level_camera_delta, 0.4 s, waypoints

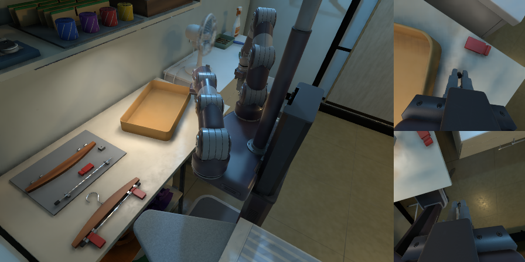R 313 725 1202, 1 100 1, 59 -1 80, 8. L 73 822 1189, 6 95 32, 98 0 -17, 12. Base. Camera 1678, 5 67 74, 100 -8 0

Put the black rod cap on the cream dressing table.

R500500500500500500492 L500519500500500500489 B500500500
